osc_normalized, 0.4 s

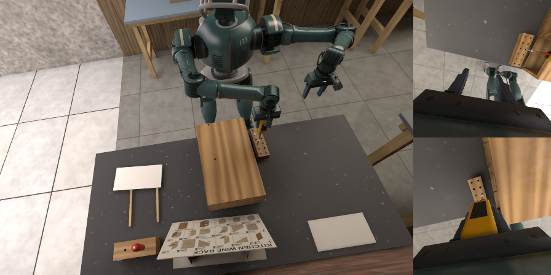R 456 95 246, 1 0 -100, -1 -100 0, 42. L 377 332 314, 1 -2 -100, 1 -100 2, 58. Base. Camera 955 -166 1105, -49 -1 -87, 13 99 -8

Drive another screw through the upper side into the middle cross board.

[0.001, -0.001, 0.106, 0.000, 0.000, 0.000, 0.42, 0.000, 0.000, 0.000, 0.000, 0.000, 0.000, -0.06, 0.000, 0.000, 0.000]
